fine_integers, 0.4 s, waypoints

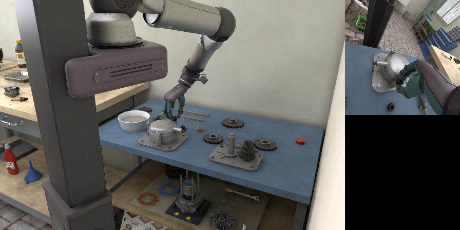R 445 236 89, 0 0 -100, -97 23 0, 18, tips 15 30 124, 24 62 126, 6 64 126, -10 40 66, -21 39 60. Base. Camera -314 -638 572, 60 70 -38, 76 -65 -1
44459,23614,8875,19517,-24615,16,1792,1480,3009,12446,2438,6230,12557,632,6371,12555,-963,4043,6617,-2113,3890,5976,0,0,0

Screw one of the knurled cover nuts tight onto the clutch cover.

44501,23561,8808,8248,-30365,17,0,2015,6960,10509,2028,4294,11733,533,4222,11525,-963,4043,6317,-2113,3890,5776,-12,50,0
